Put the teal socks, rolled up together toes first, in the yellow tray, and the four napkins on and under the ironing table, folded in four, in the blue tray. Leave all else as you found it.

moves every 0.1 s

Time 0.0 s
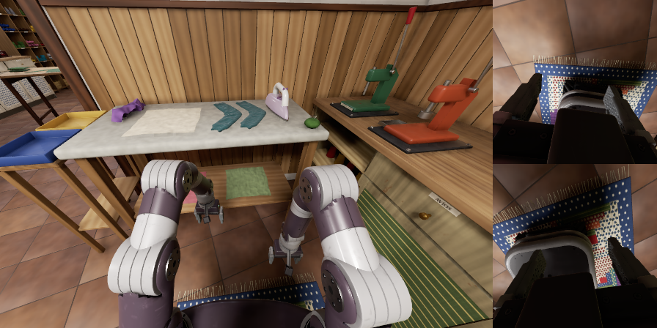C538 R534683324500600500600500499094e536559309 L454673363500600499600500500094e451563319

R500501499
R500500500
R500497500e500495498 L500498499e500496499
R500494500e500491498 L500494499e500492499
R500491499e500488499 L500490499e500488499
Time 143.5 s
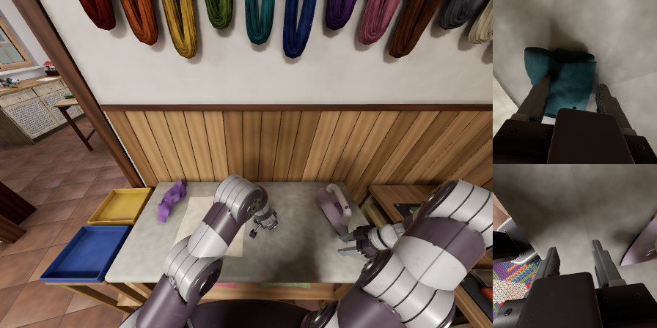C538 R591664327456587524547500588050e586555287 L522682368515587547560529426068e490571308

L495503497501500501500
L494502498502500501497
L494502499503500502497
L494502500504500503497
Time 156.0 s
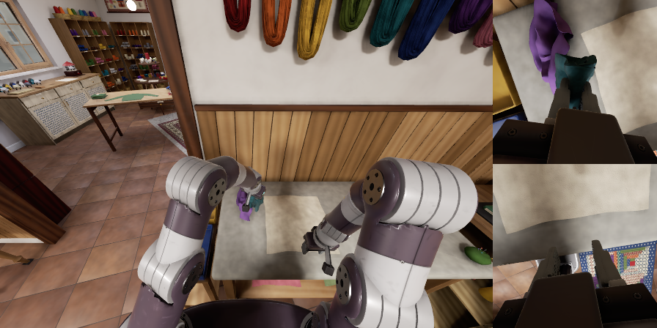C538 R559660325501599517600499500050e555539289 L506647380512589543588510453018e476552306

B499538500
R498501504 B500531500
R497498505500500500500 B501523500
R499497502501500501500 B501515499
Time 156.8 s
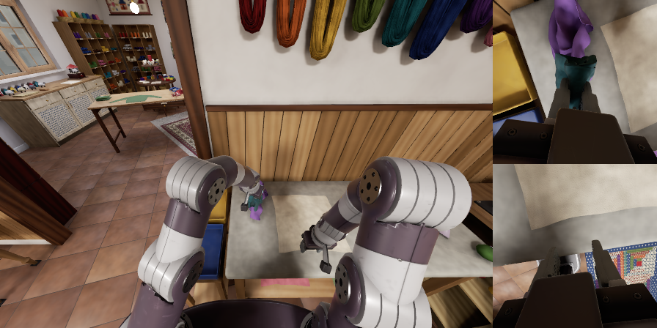C538 R557660326500598517600500500050e550540291 L504647381512589543588510454018e472552308

hold
hold
hold
hold
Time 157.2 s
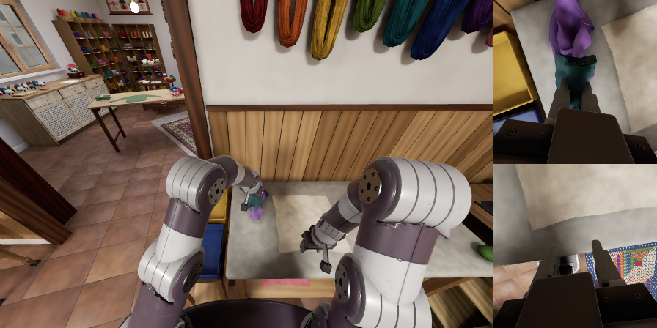C538 R557660326500598517600500500050e550540290 L505647381512589543588510454018e472552307

hold
hold
hold
hold
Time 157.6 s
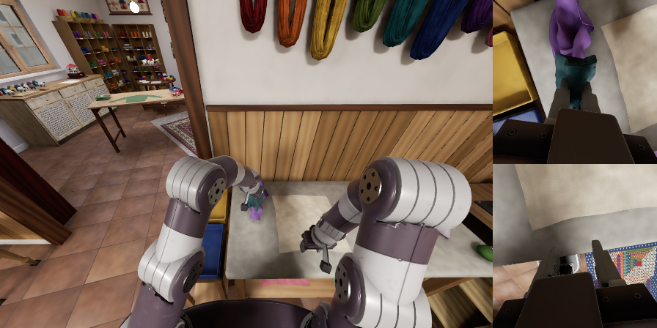C538 R557660326500598517600500500050e550540290 L505647381512589543588510454018e472552307

hold
hold
hold
hold
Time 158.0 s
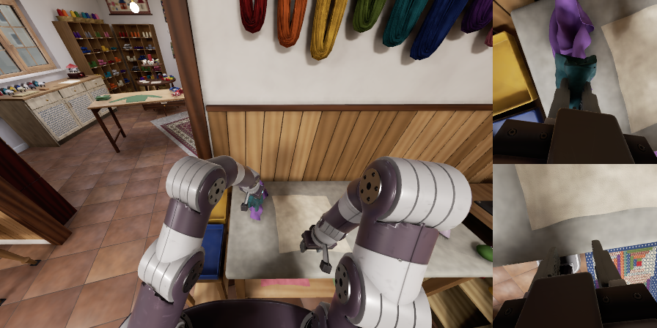C538 R557660326500598517600500500050e550540290 L505647381512589543588510454018e472552307

hold
hold
hold
hold
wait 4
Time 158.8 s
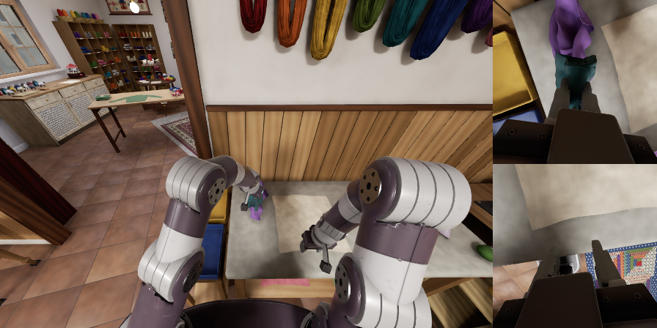C538 R557660326500598517600500500050e550540290 L505647381512589543588510454018e472552307

L484500503500498501500
L468502508500496502500
L462502510501495502500
L462502510501495501497
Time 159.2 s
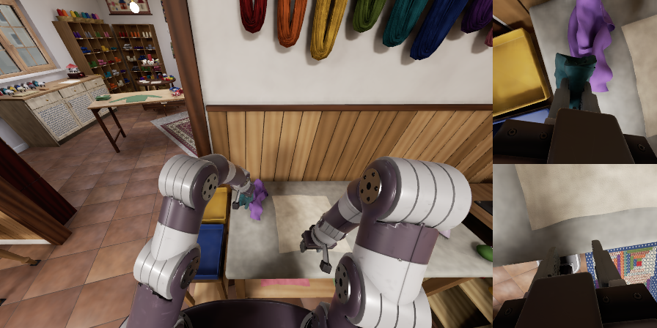C538 R557660326500598517600500500050e550540290 L492648385508589544590512458018e469552309

L463502509500495502500
L463502509500495502500
L463502509501494502500
L462501510501494502500
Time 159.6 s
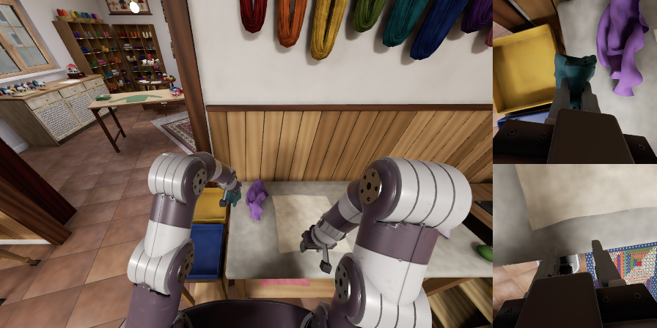C538 R557660326500598517600500500050e550539290 L476650389502589545593515465018e462553312

L463501510501495503500
L463502510501495503497
L464505511501495503500
L464509512500495504500
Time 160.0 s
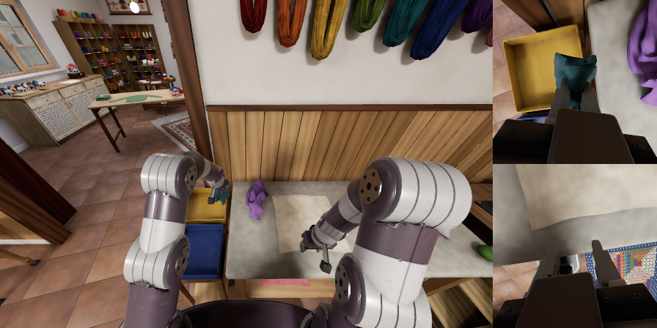C538 R557660326500598517600500500050e550539290 L461652394496589545594519472018e457554315

L465511513500495505500
L465511514501495505500
L465510514501495505500
L465510513501495505500
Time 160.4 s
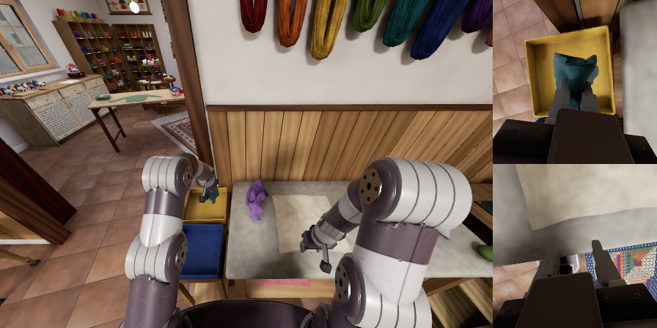C538 R557660326500598517600500500050e550539290 L446657400486588545594525479018e452560320

L465510513501495506497
L466511513502495506500
L472518511502497505500
L477527509501498505500
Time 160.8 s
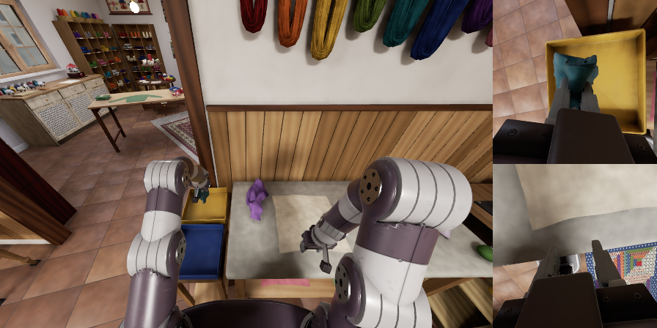C538 R557660326500598517600500500050e551539290 L433664405478587545593532484018e447567326

L480531508501499505500
L483529507501500505497
L490517504
L497505501501500501500
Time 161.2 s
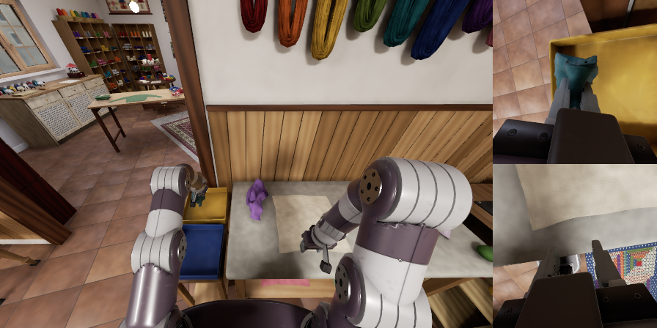C538 R557660326500598517600500500050e551539290 L427674408473585545592537484018e445577331

hold
hold
hold
hold
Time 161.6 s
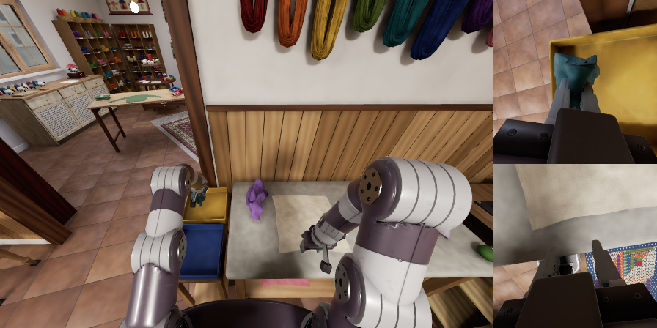C538 R557660326500598517600500500050e551539290 L427674408473585546591537485018e445577332

hold
L501497500
hold
hold
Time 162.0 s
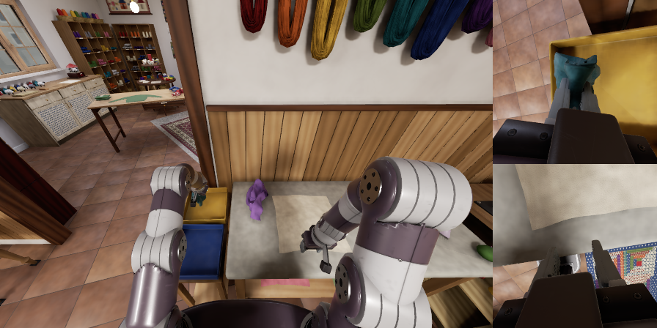C538 R557660326500598517600500500050e551539290 L427674408473585546591537485018e445577332

hold
hold
hold
hold
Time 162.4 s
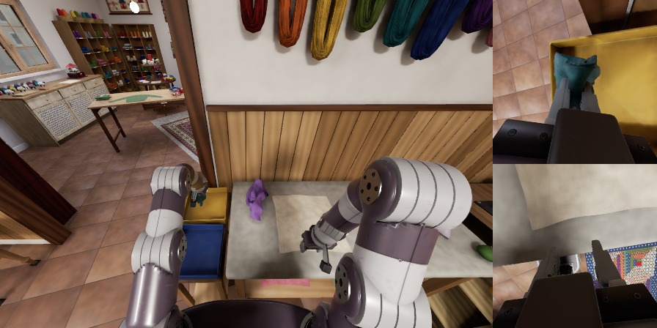C538 R557660326500598517600500500050e551539290 L427674408473585546591537485018e445577332

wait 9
L500500499
L500505499
L500510498
L500512498
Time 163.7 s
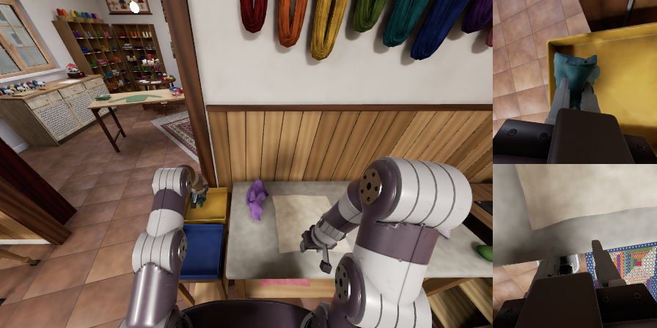C538 R557660326500598517600500500050e551539290 L427677408473585546591537485018e445578332

L500512498
L503510498501500501500
L506507498501500502500
L508505498501500502500
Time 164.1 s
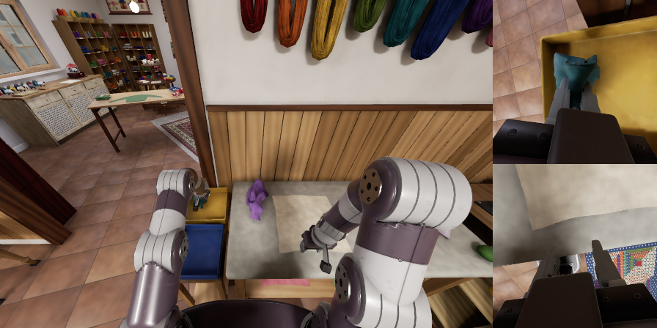C538 R557660326500598517600500500050e551539290 L428681408472584546591539485018e446581334

L509506497501500502500
L509506497500500502500
L508506497
L508507497500500501500
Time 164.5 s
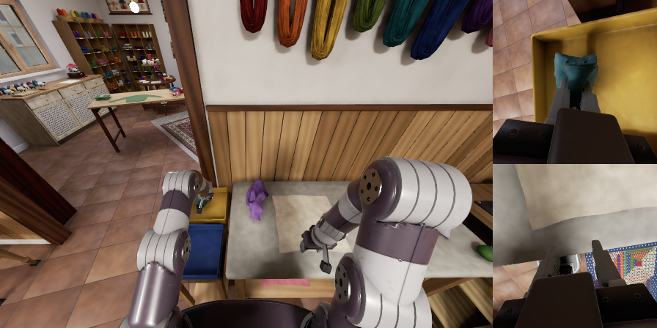C538 R557660326500598517600500500050e550539290 L432684407470583546590541485018e449583334

L508507498
L508506498
L509506497501500501500
L509507497
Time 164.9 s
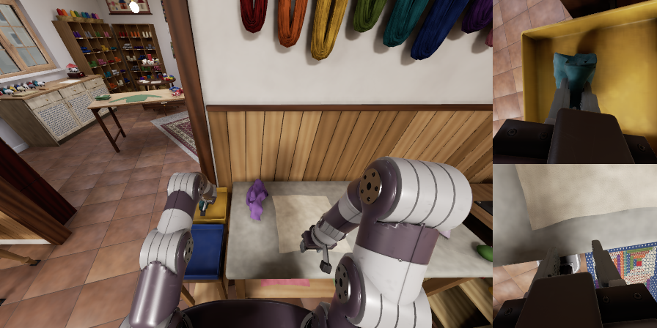C538 R557660326500598517600500500050e551539290 L435687407469583547589542485018e452586335

L509506498500500500500
L509506497
L509505497500500499500
L508505497
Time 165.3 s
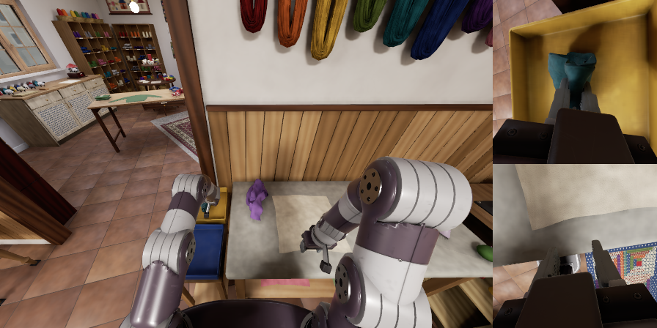C538 R557660326500598517600500500050e550539290 L440691406469583547590541485018e454588336

L508505498500500499500
L505503498
hold
hold
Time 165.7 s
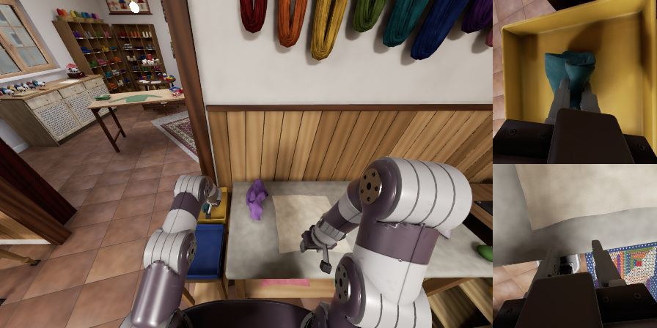C538 R557660326500598517600500500050e550539290 L441692406470583547590541485018e455589336

L500499499
L500499499500499499500
L498498499498499493500
L496497499497500487500
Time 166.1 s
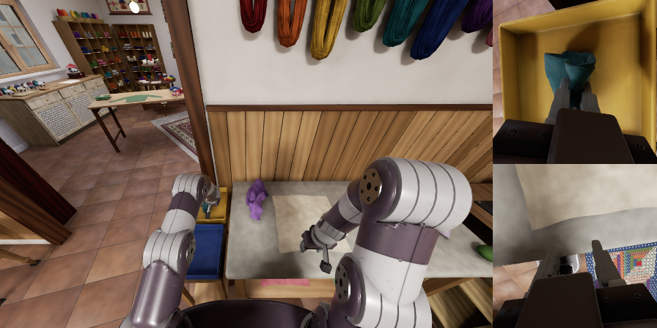C538 R557660326500598517600500500050e550539290 L441692406475586545593534485018e454588336

L495496500498500485500
L495496500498500487500
L495496500498500488500
L494498499498500488497
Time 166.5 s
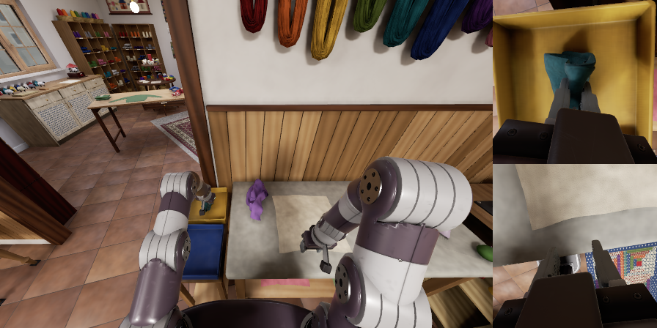C538 R557660326500598517600500500050e551539290 L439690406492591542598516484018e446586336

L493498500499500488500
L494499500499500488497
L495499500498500487500
L495498500498500487497
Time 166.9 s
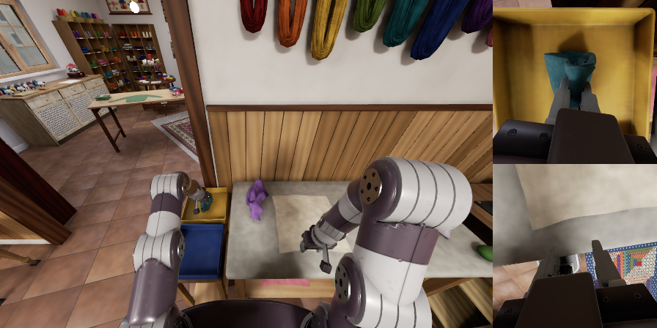C538 R557660326500598517600500500050e551539290 L437690406509592539599497484018e439587336

L494498501499500487500
L494500501498500488497
L494502500498500488500
L493502500498500487497
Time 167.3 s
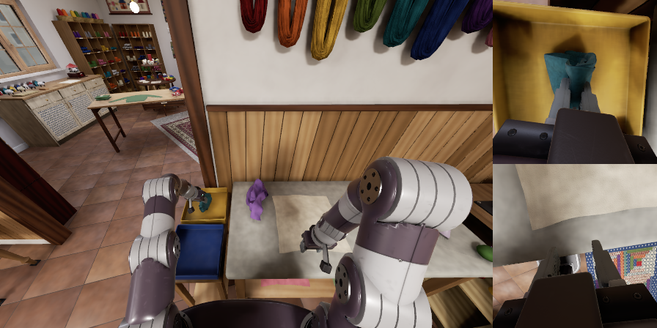C538 R557660326500598517600500500050e551539290 L434691407526589537597479485017e431591336

L493502500499500487500
L493502500498500488497
L494501500498500490500
L497500499500500494497
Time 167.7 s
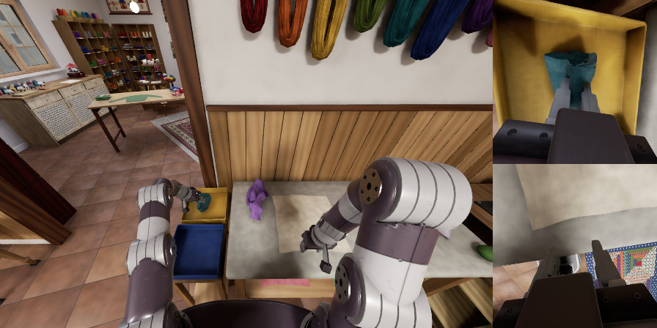C538 R558660326500598517600500500050e551539290 L431692407540585534592463486017e425599335

hold
L501500499500500500500
L501499499500500500497
L500499499500500500500
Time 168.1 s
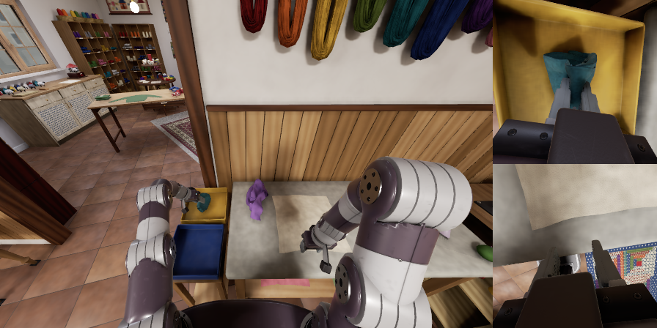C538 R557660326500598517600500500050e551539290 L431692407540585535591462485017e424599335

hold
L500500499500500500515
L501499499500500501500
L501499499500500503528
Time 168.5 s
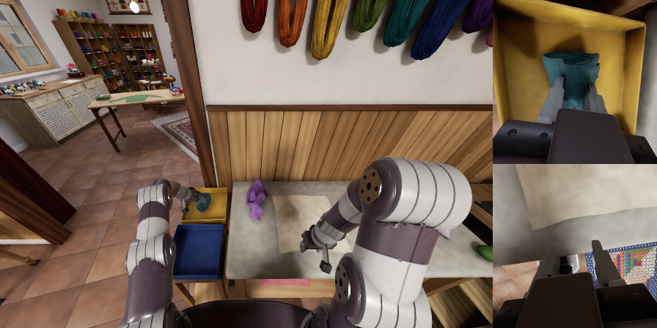C538 R558660326500598517600500500050e551539290 L431692407540585535592463485046e424599335

L500498499501500506500
L499497500502500508517
L499495499502500511500
L500495499502500513516
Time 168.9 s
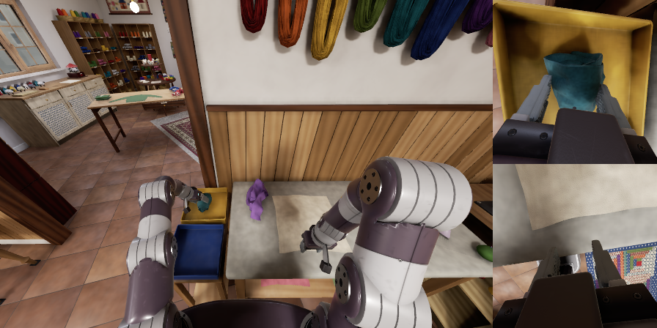C538 R558660326500598517600500500050e551539290 L431691407528589537596476484081e427595335

L500493499502500513500
L500491499502500511500
L500488499501500508500
L501487499501500505504
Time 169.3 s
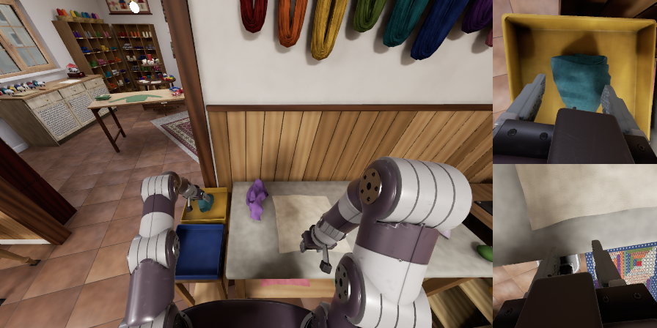C538 R557660326500598517600500500050e551539290 L431688407516591539598490484084e432588335

L500486499501500504500
L500484499500500503500
L502479499500500503500
L504475499500500504500
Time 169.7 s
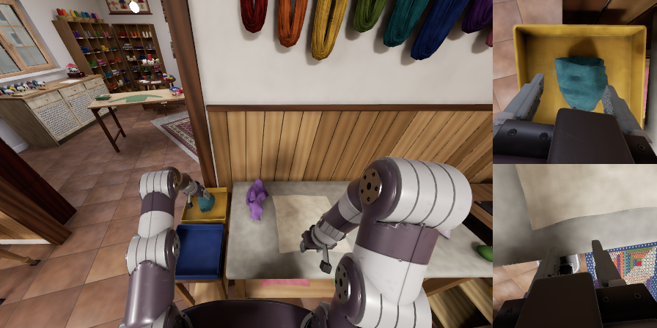C538 R557660326500598517600500500050e551539290 L431680407510591540599496484088e434582333

L505474498500500504500
L504476498501500503500
L502485498
hold
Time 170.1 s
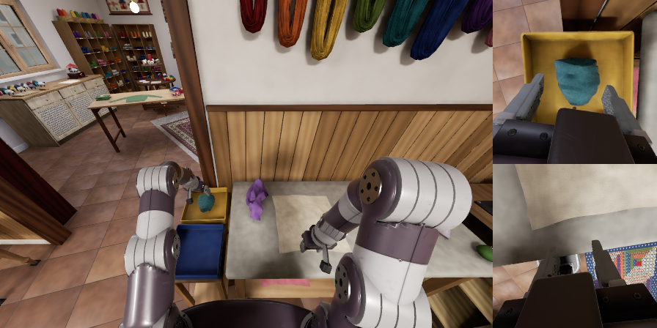C538 R557660326500598517600500500050e550539290 L432672407507591540599500484088e437575330

hold
hold
L505494488497507501493
L511489475494514503486
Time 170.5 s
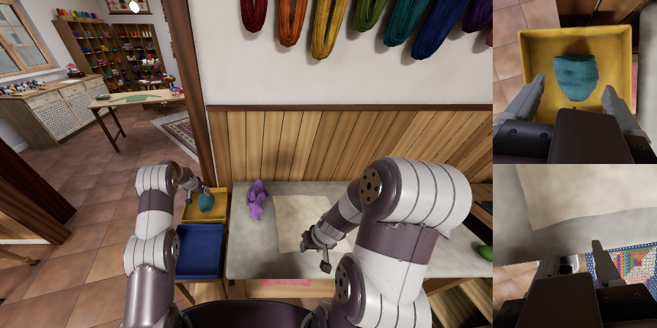C538 R557660326500598517600500500050e551539290 L434670404508592537597500477074e437574329

L513486470493517503500
L513487470493518503493
L512488470493518503500
L512488470493518503493
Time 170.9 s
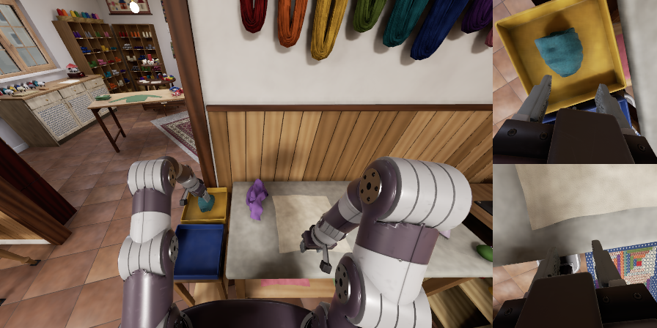C538 R557660326500598517600500500050e551539290 L439665391512596526588502453060e439566325

L512488470493518503500
L512489470493518503497
L512494471495517503500
L512500473496517503497
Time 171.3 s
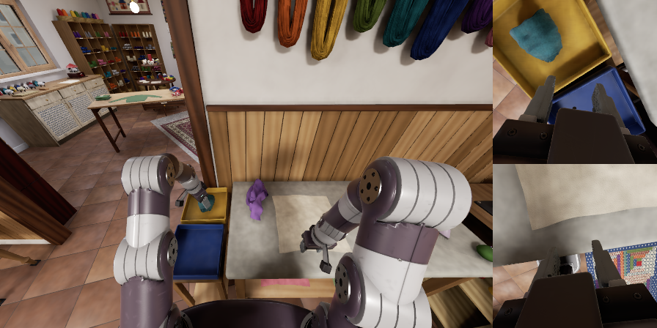C538 R557660326500598517600500500050e551540290 L444662379513598515573501432054e442559320

L512503473497517504500
L511503474498516504496
L511503474498516504500
L511503474498517503497
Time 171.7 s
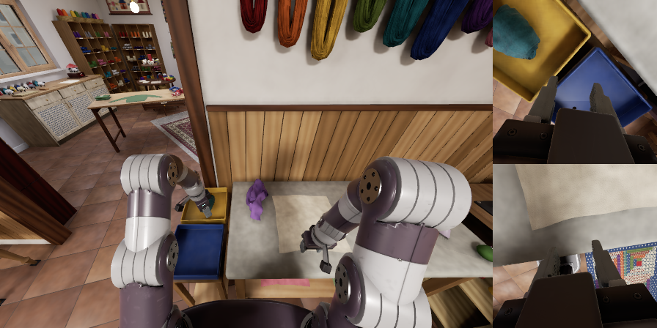C538 R557660326500598517600500500050e551540290 L449664369510599509554502416047e445556316

L511503474498517503500
L511503474497516504496
L511503475498516504500
L511503475498516503497
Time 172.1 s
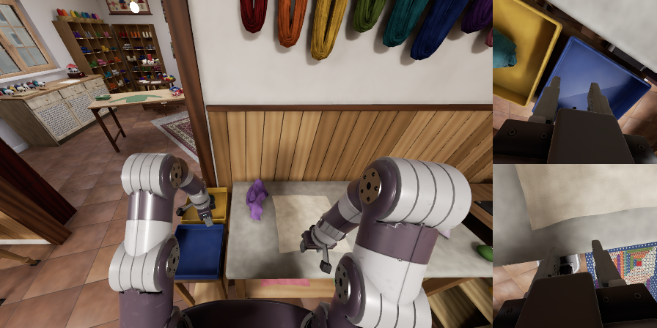C538 R557660326500598517600500500050e551540290 L454665358506600504531502405040e449553313

L511503474498516503500
L511503474498517504496
L511503475498516504500
L510503477498515503500
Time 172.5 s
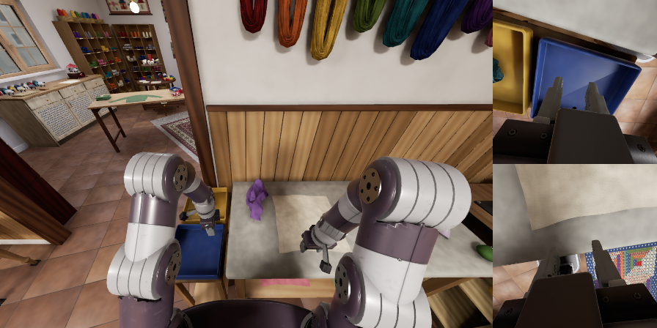C538 R557660326500598517600500500050e550540290 L459667347501600501507501400036e453551310

L506501485498510502500
L502500494
hold
hold
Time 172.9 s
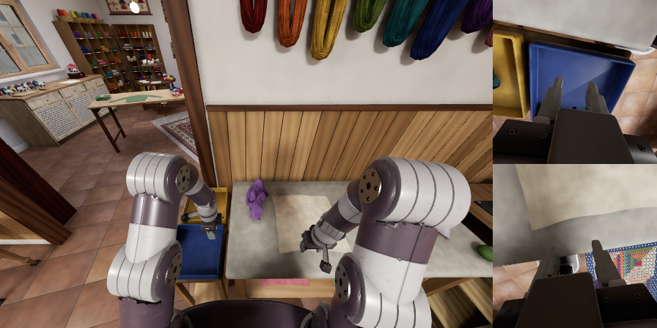C538 R557660326500598517600500500050e551540291 L460667345500600499501499400036e455550309

hold
hold
R499499501501498500500
R498500504501496499500
R497500506502494499500
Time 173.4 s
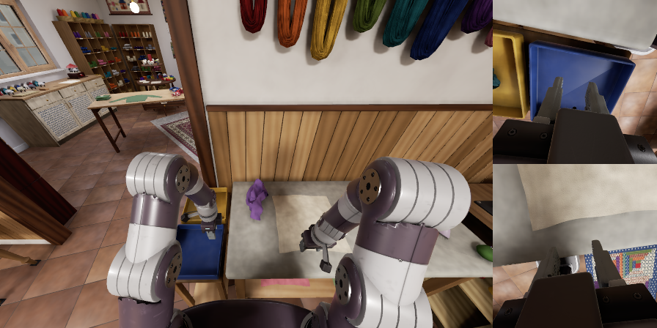C538 R557660327500598518600499503050e550540291 L460667345500600499501499400036e455550310

R497500509502492499500
R496500511503490498500
R496500513503488497500
R495500514504486497500e498503507
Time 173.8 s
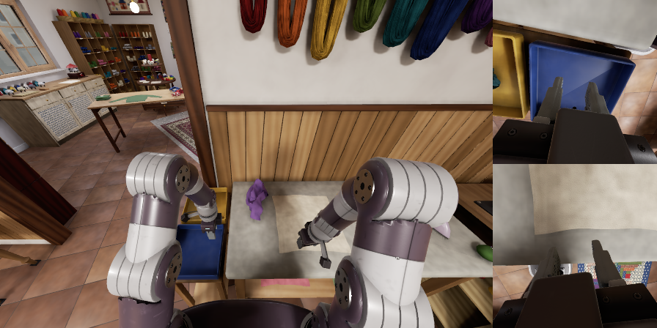C538 R556661332500598522598496518050e549541293 L460667345500600499501499400036e455550309

R495500516504485497500
R495500517504484495500
R494500518504482494500
R494501518504481494500
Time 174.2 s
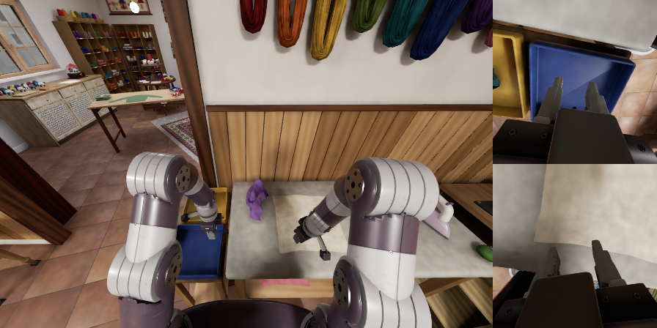C538 R553662340501596527591488540050e548543296 L460668345500600499501499400036e455550310

R494501518503481493500
R493502517503480492500
R493503516502479492500
R492503515502479491500e493506510
